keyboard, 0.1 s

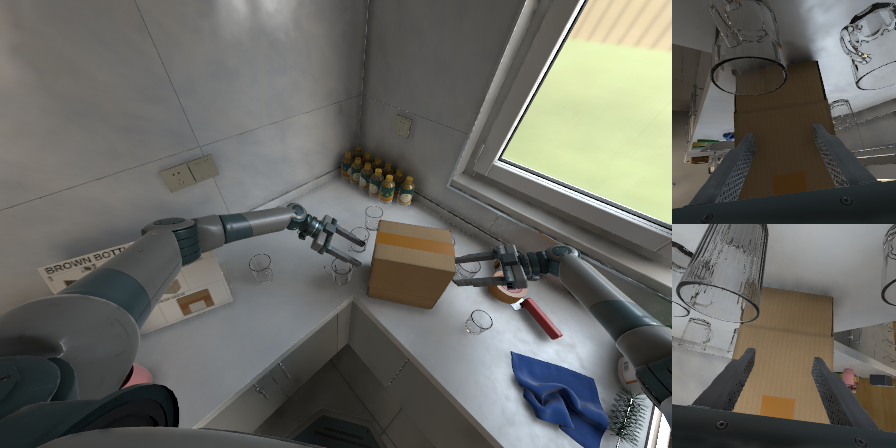R 400 675 432, -84 50 20, -23 0 -97, 76. L 80 675 506, 84 50 -20, 23 0 97, 77. Base. Head 12 46. Camera 819, 0 72 69, 100 0 0

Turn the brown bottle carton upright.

R> a10 f4 w2 L> d9 f3 s3
